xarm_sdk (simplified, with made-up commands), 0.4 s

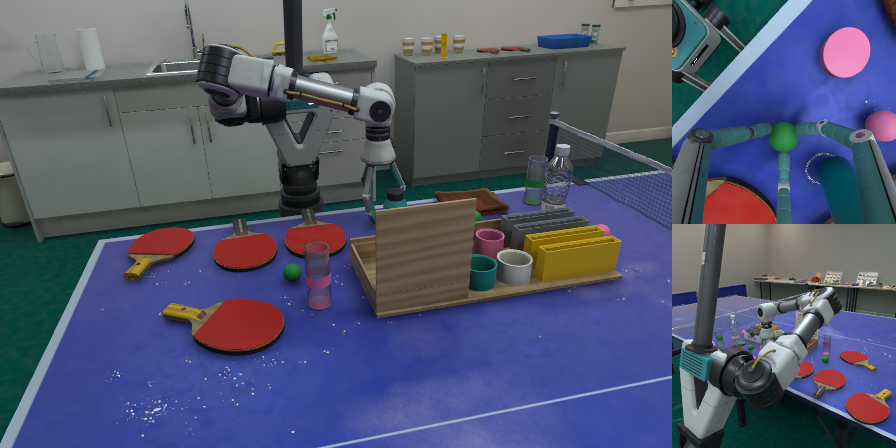R 524 124 29, 0 0 -100, 97 26 0, 35, tips 0 -24 199, 20 11 199, -21 12 199. Base. Camera 1635 -228 576, -88 19 -44, 23 97 -4
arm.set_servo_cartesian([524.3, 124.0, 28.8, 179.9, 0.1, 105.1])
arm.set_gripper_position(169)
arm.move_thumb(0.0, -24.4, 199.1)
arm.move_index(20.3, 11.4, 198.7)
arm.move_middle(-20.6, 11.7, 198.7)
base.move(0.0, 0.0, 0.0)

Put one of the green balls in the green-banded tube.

arm.set_servo_cartesian([524.3, 124.2, 31.7, 179.7, 0.1, 105.0])
arm.set_gripper_position(85)
arm.move_thumb(0.0, -15.5, 195.8)
arm.move_index(8.3, 4.3, 194.7)
arm.move_middle(-8.2, 4.6, 194.7)
